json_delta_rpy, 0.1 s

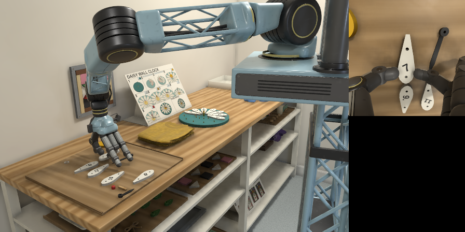R 726 46 24, -4 2 -100, -96 28 4, 27, tips 0 -27 158, 30 114 166, 0 23 160, -30 113 166. Base. Camera 4 1023 583, 37 -87 -32, -93 -38 -3

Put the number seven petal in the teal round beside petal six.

{"arm": {"position": {"x": -1.3, "y": -3.2, "z": 18.6}, "rotation": {"roll": 0.0, "pitch": 0.0, "yaw": 1.0}, "grip": 0.08, "thumb": {"thumb_x": 0.0, "thumb_y": 1.0, "thumb_z": -0.8}, "index": {"index_x": 0.0, "index_y": -1.2, "index_z": -0.1}, "middle": {"middle_x": 0.0, "middle_y": -1.1, "middle_z": -1.0}, "ring": {"ring_x": 0.0, "ring_y": -1.3, "ring_z": 0.0}}}
